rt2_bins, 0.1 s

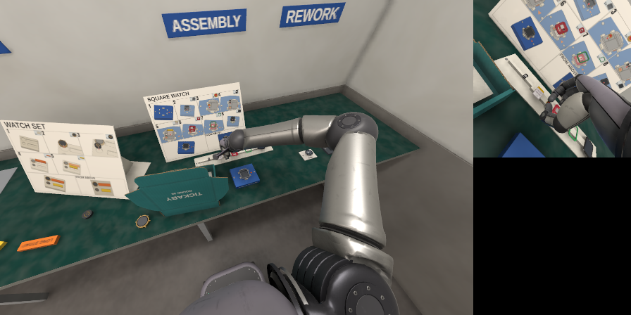R 566 -119 75, 0 8 -100, 100 9 1, 0, tips 15 29 90, 16 46 92, 5 38 54, -8 35 48. Base. Head -19 51. Camera 124 -26 615, 60 -20 -78, -32 -95 0

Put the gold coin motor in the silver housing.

0 111 121 127 128 129 132 255 128 128 128 128 128 128 128 128 128 128 128 128 128 128 128 128 128
